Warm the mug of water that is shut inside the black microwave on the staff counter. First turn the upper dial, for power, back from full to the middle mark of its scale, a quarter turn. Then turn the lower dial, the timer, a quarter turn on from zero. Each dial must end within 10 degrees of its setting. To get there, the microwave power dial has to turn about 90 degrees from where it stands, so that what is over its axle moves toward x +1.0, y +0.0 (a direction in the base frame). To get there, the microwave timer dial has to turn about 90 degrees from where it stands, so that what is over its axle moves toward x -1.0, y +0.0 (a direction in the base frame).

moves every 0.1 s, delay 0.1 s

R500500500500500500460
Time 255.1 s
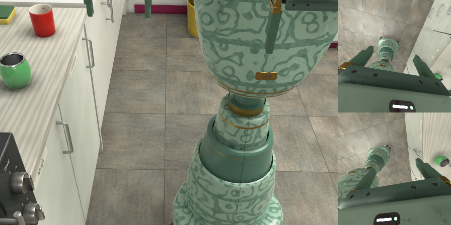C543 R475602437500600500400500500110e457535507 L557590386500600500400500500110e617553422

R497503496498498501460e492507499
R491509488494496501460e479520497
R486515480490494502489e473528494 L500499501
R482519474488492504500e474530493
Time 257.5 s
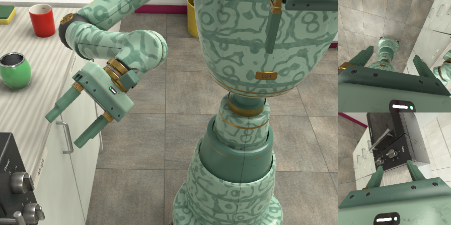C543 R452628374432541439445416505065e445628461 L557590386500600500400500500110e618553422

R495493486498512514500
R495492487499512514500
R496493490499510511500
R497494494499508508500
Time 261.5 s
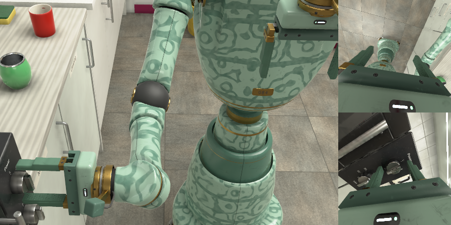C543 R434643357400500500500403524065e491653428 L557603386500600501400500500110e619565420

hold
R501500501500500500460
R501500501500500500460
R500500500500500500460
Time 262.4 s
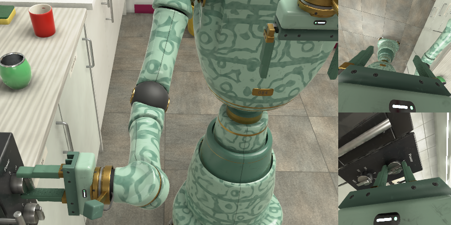C543 R434643357400500500500402520039e490653428 L557603386500600501400500500110e619565420

R500497501548501500500
R500497501552501500500e488494500
R500497501553501501500
R500497501551501501500
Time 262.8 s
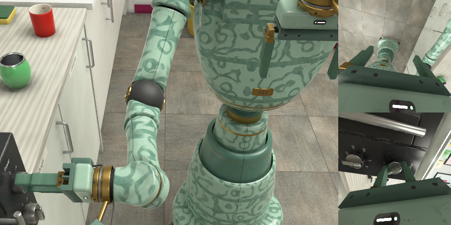C543 R434643357400500500500413450039e487652428 L557603386500600501400500500110e619565420

R500497501546501501500
R500497501536501501500
R500497501524501501500
R500497501512501501500
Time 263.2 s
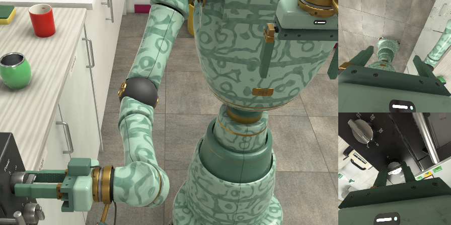C543 R434643357400500500500464407039e484650428 L557603386500600501400500500110e619565420

hold
hold
R500497501500501501527
hold
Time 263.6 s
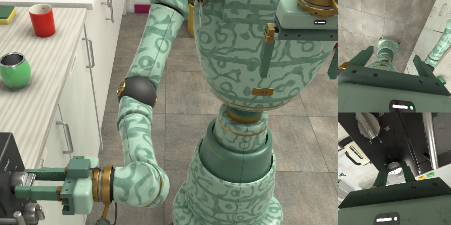C543 R434643357400500500500475403039e483650428 L557603386500600501400500500110e619565420

hold
hold
R501501500
R503508501
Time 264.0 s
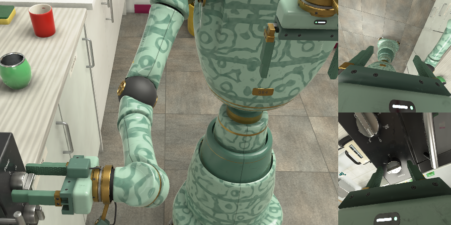C543 R434643357400500501499475403066e483650428 L557603386500600501400500500110e619565420

R506517501
R506529501
R505538500
R500540500
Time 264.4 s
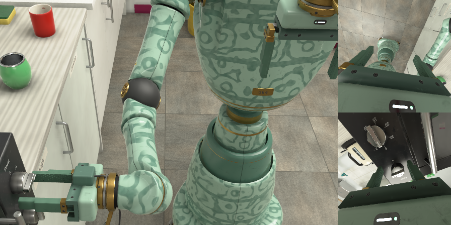C543 R436648357400499501499475403066e486652428 L557603386500600501400500500110e619565420

R495536500499499500500
R493526501
R494515500
R497507500
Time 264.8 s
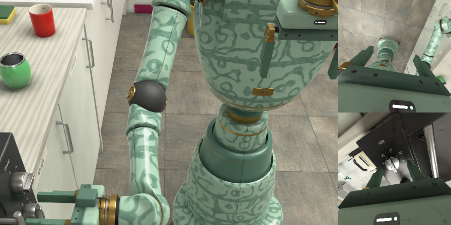C543 R435665357400499501500474403066e489652428 L557603386500600501400500500110e619565420

hold
hold
R499499501500500500460
R499499501500500500460
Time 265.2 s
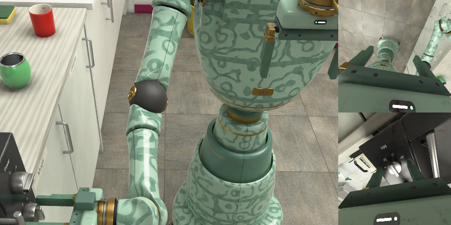C543 R434668357400499500500474403066e489652427 L557603386500600501400500500110e619565420

R500499500500500500460
R501499500500500500462
R501499500498500500500
R501499500488500500500
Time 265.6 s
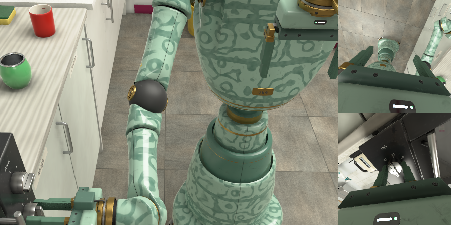C543 R433668357400499501500474403038e489652427 L557603386500600501400500500110e619565420

R501499500475499500500
R501499500461499500500
R501499500450499500500
R501499500446498500500
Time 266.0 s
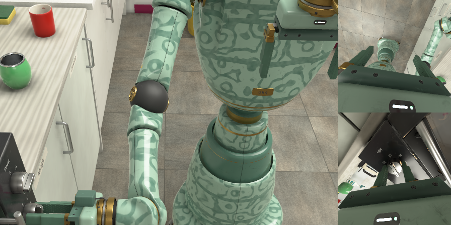C543 R433668357400500501499442419038e491652427 L557603386500600501400500500110e619565420

R501499500446498500500
R501499500449498501500
R501499499453499501500e502499500
R501498499464499501500
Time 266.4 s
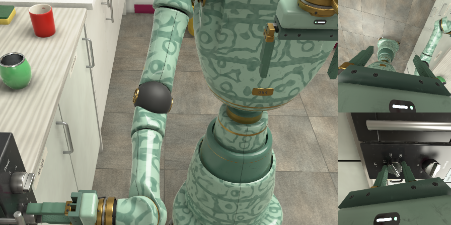C543 R433668357400500501500401485038e493653428 L557603386500600501400500500110e619565420

R501498500475499501500
R501498500485499501500
R501498500493499501528
hold
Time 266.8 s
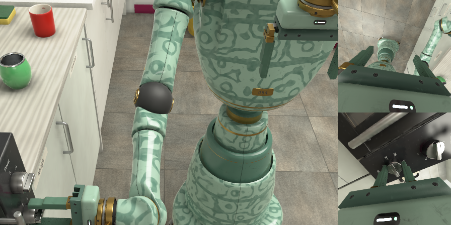C543 R433668357400500501500403526038e493654428 L557603386500600501400500500110e619565420

hold
R500500500500500500500
R501500500
R510499500
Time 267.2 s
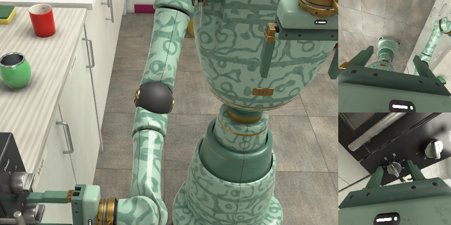C543 R434667357400499500501404528066e493653428 L557603386500600501400500500110e619565420

R521499502500500500540
R533496505500500500540
R539491509500500500529
R534488512
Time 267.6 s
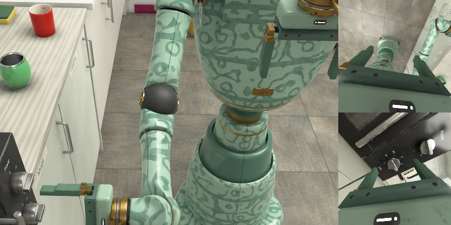C543 R440667358400500500500404528096e497656429 L557603386500600501400500500110e619565420

R525488513
R513493508
R504497503
hold
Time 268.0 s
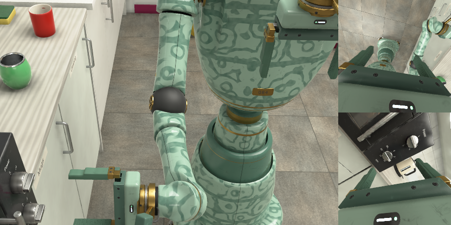C543 R453663362400500500500404528110e502662434 L557603386500600501400500500110e619565420

hold
hold
hold
hold
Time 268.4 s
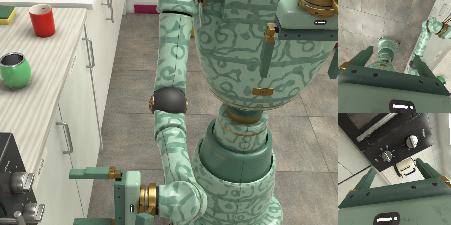C543 R453663362400500500500404528110e502662434 L557603386500600501400500500110e619565420

hold
hold
hold
hold
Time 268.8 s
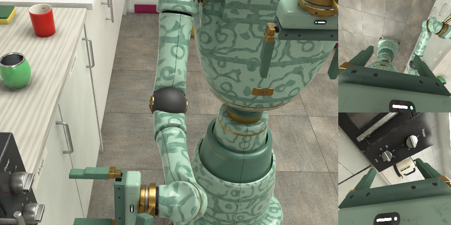C543 R453663362400500500501404528110e502662434 L557603386500600501400500500110e619565420

hold
hold
hold
hold
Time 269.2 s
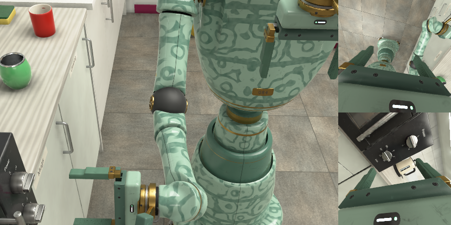C543 R453663362400500500501404528110e502662434 L557603386500600501400500500110e619565420

hold
hold
hold
hold
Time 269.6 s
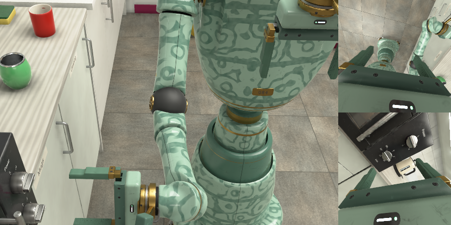C543 R453663362400500500501404528110e502662434 L557603386500600501400500500110e619565420

hold
hold
hold
hold
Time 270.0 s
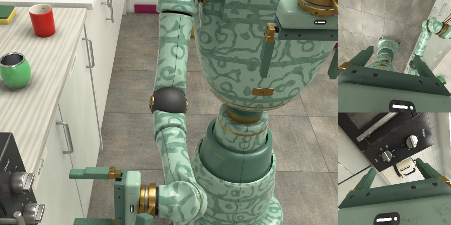C543 R453663362400500500501404528110e502662434 L557603386500600501400500500110e619565420

hold
hold
hold
hold
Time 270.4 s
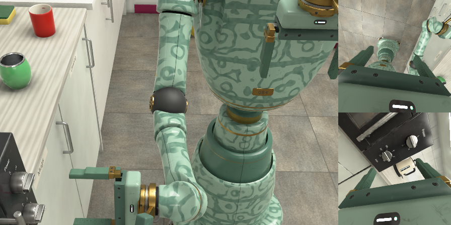C543 R453663362400500500501404528110e502662434 L557603386500600501400500500110e619565420

hold
hold
hold
hold
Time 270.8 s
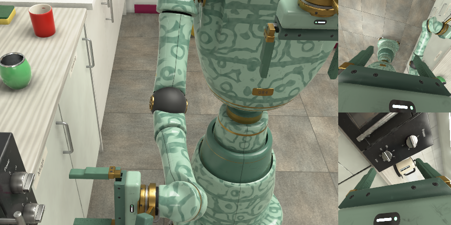C543 R453663362400500500501404528110e502662434 L557603386500600501400500500110e619565420

hold
hold
hold
hold
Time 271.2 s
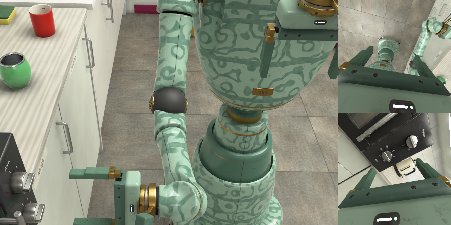C543 R453663362400500500501404528110e502662434 L557603386500600501400500500110e619565420

hold
